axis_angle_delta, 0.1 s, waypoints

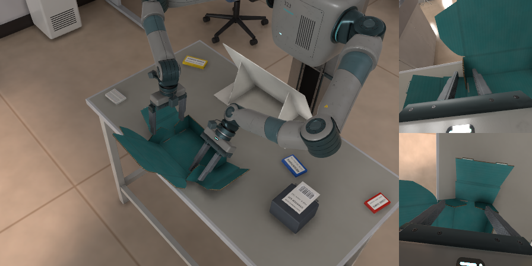R 630 -163 89, 8 0 -100, -100 3 -8, 124. L 677 71 50, 70 -2 -72, -2 -100 0, 44. Base. Camera 1270 761 1285, -44 -50 -75, -76 65 1

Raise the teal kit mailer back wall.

right position: -0.2 -0.1 -0.5; rotation: -0.21 -0.97 0.11 0.7; gripper: 12.3
left position: -2.1 0.2 2.3; rotation: -0.08 0.99 -0.13 0.6; gripper: 4.5
base: 0.1 0.1 0.0
